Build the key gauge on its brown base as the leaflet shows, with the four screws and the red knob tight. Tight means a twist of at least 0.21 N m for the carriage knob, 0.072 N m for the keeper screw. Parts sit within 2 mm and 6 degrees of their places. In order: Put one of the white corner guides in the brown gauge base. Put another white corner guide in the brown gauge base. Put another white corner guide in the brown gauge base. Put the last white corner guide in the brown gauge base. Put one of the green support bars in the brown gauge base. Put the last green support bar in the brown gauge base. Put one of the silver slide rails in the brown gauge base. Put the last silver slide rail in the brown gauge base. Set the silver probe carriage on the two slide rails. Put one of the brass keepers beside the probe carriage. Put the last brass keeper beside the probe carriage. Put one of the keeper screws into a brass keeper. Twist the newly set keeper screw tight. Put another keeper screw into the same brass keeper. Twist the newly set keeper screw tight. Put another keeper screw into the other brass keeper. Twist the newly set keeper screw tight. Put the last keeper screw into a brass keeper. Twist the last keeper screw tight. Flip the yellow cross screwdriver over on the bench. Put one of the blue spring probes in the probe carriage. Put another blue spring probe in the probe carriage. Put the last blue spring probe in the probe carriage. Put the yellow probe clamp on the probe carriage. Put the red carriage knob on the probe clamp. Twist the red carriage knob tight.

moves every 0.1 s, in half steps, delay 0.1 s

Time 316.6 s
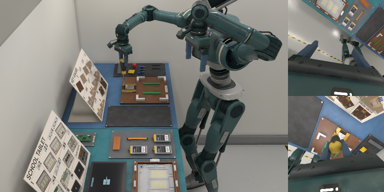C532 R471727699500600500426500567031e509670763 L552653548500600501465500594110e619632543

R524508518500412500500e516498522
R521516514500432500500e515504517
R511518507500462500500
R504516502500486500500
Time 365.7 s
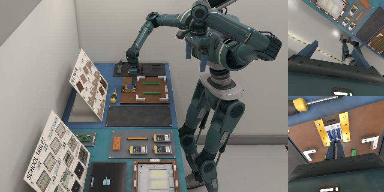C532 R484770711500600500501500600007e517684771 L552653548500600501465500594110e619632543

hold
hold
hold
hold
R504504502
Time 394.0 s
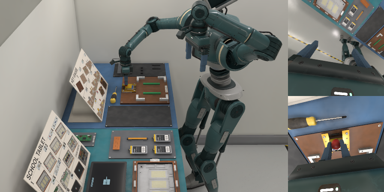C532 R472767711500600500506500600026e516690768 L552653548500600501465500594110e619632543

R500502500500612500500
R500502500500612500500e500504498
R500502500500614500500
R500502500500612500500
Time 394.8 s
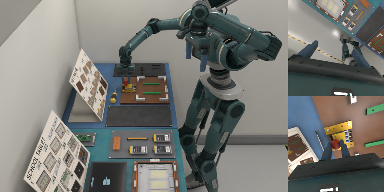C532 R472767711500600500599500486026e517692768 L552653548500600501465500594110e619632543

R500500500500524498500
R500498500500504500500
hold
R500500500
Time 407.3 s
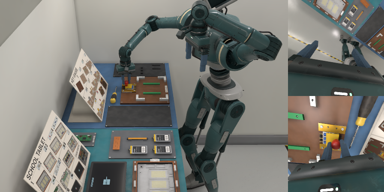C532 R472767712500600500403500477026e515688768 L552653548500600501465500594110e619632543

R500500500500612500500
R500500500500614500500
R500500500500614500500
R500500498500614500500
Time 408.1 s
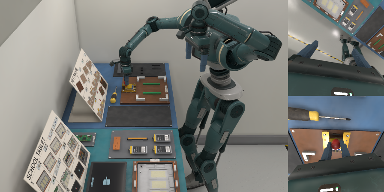C532 R472767712500600500485500599026e516689768 L552653548500600501465500594110e619632543

R500500500500614500500
R500500500500614500500
R500500500500614500500e498500498
R500500500500612500500
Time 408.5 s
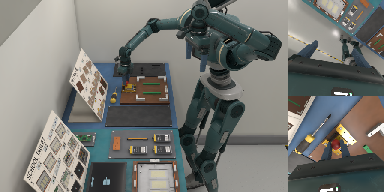C532 R472767712500600500563500578026e517691768 L552653548500600501465500594110e619632543

R500500500500614500500
R500500500500614500500
R500500500500612500500
R500500500500606500510
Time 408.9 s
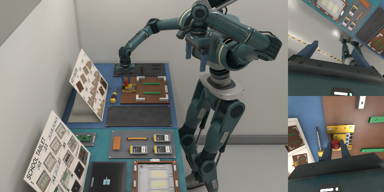C532 R472767712500600500600500507026e517692768 L552653548500600501465500594110e619632543

R500500500500568500509
R502500500500526500500
R500500498
R500500500500500500500
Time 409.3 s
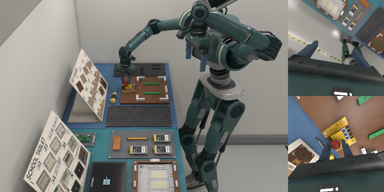C532 R472767712500600500594500467035e518694768 L552653548500600501465500594110e619632543

hold
R500500500
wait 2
R500500500500456500500e496492500
R500500500500410500500
R500500500500392500500
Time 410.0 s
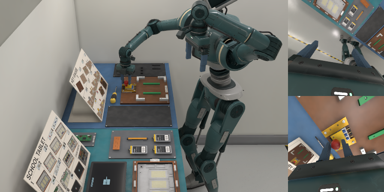C532 R472767711500600500597500477035e518693768 L552653548500600501465500594110e619632543

R500500500500392500500
R500500500500390500500
R500500500500390500500e494492497
R500500500500390500500
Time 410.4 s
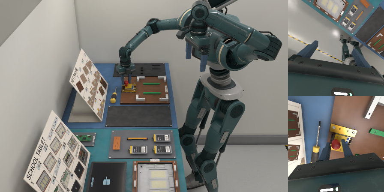C532 R472767711500600500584500554035e517692768 L552653548500600501465500594110e619632543

R500500500500390498500
R500500500500390498500
R500500500500390500500
R500500500500390500500e496490500
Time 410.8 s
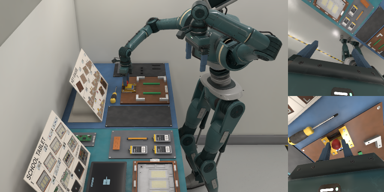C532 R472767711500600500520500598035e516691767 L552653548500600501465500594110e619632543

R500500500500392500500
R500500502500392500500
R500500502500390500500
R500500500500390500500
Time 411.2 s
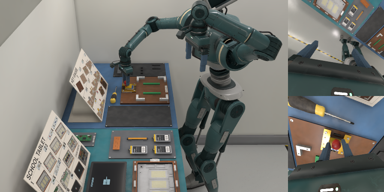C532 R472767711500600500444500583035e516689767 L552653548500600501465500594110e619632543

R500500500500390498500
R500500500500392498500e494490497
R500500500500390500500
R500498500500390500500
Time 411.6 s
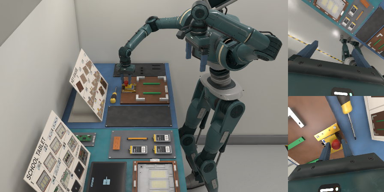C532 R472767712501600500402501517035e515688767 L552653548500600501465500594110e619632543

R500500500500390500500
R498500500498388500500
R500500500500400500500
R500500500500436500500
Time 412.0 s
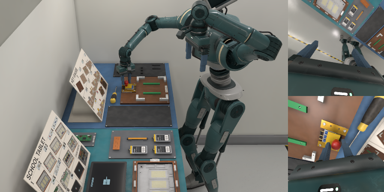C532 R472767711500600500420500440035e515687767 L552653548500600501465500594110e619632543

hold
hold
R500500500500500500465
hold
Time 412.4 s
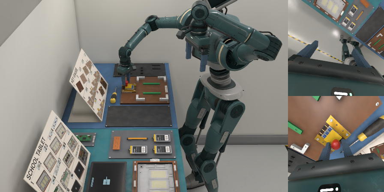C532 R472767711500600500440500420035e515687767 L552653548500600501465500594110e619632543

hold
hold
hold
hold
R500500500500542500500e498494500
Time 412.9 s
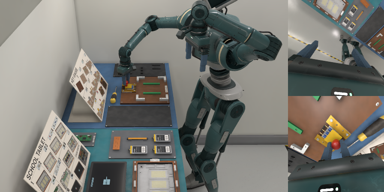C532 R472767711500600500440500420026e515687767 L552653548500600501465500594110e619632543

R500500500500584500500
R500500500500604500500
R500500500500604500500
R500500500500604500500
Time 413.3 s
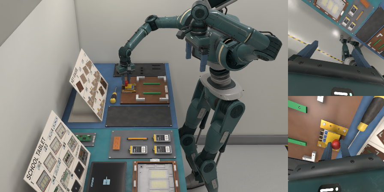C532 R472767711500600500409500458026e515687767 L552653548500600501465500594110e619632543

R500500500502604500500
R500500500502604500500e500500500
R500500500500604500500
R500500500500602500500
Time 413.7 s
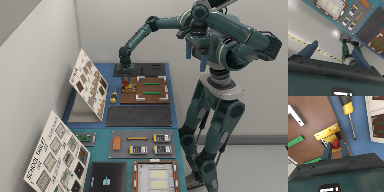C532 R472767712500600500405500532026e515688767 L552653548500600501465500594110e619632543

R500500500500602500500
R500500500500604500500
R500500500500606500500
R500500500500604500500e500500500
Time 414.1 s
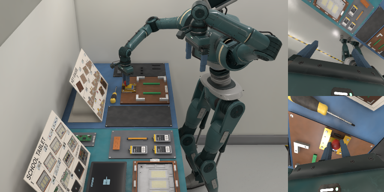C532 R472767712500600500453500588026e516690767 L552653548500600501465500594110e619632543

R500500500500604500500
R500500500500604500500
R500500500500604500500
R502500498500602500500
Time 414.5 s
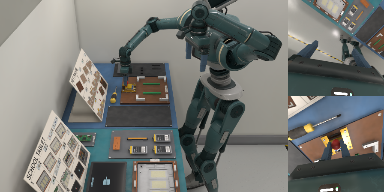C532 R472767712500600500527500596026e516690768 L552653548500600501465500594110e619632543

R500500498500606500500
R500500498500606500500e500504498
R500500500500606500500
R500500500500608500500
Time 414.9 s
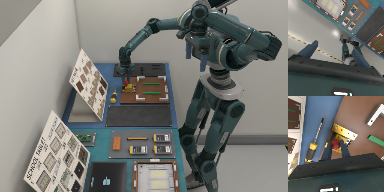C532 R472767711500600500585500553026e517692768 L552653548500600501465500594110e619632543

R500500500500602500500
R500500500500568500500
hold
hold
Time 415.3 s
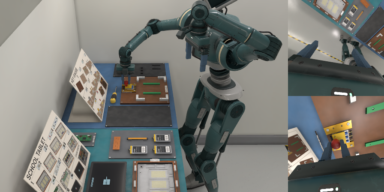C532 R472767711500600500600500492027e518693768 L552653548500600501465500594110e619632543

hold
R500500502500504500514
hold
hold
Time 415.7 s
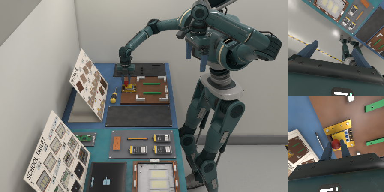C532 R472767712500600500599500489031e518693768 L552653548500600501465500594110e619632543

hold
hold
hold
R500490498
R500476498e496484504
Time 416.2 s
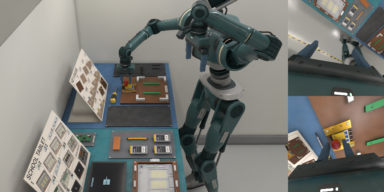C532 R472767712500600500599500488040e518693768 L552653548500600501465500594110e619632543

R500460500
R502450504500498500540
R505442510500496500500
R510442519500490500500
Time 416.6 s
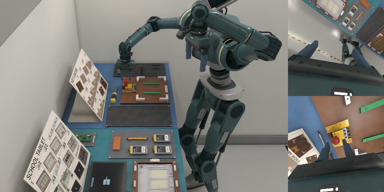C532 R472758712500600500599500489045e518690769 L552653548500600501465500594110e619632543

R517450532500466500500
R524462544500440498500
R531466555500428498500
R535468561500424500500
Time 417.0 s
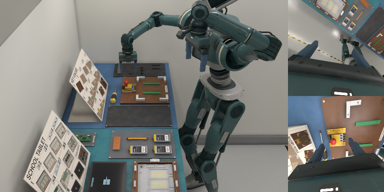C532 R476748719500600500598500520080e522684776 L552653548500600501465500594110e619632543

R539468564500424500500
R539468562500426498500
R535468559500428498500
R533470557500432500500
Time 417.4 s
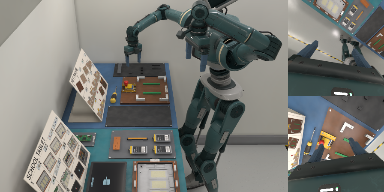C532 R484741732500600500574500568080e534675785 L552653548500600501465500594110e619632543

R526478544500448500500
R516486527500468500500
R507494513502484498500
hold
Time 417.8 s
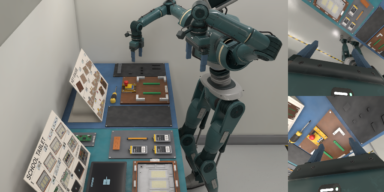C532 R489737741500600499547501588080e543668790 L552653548500600501465500594110e619632543

R500500502500500500500
hold
R500500500500500500500
hold
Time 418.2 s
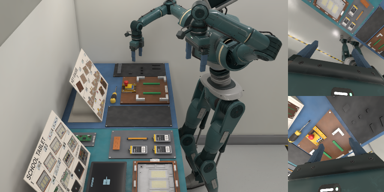C532 R489737741500600500547500588080e544668790 L552653548500600501465500594110e619632543

hold
hold
hold
hold
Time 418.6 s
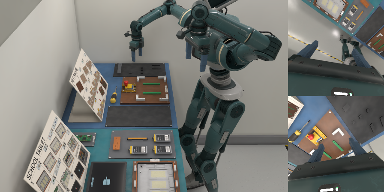C532 R489737741500600500546500589080e544668790 L552653548500600501465500594110e619632543

hold
hold
hold
hold
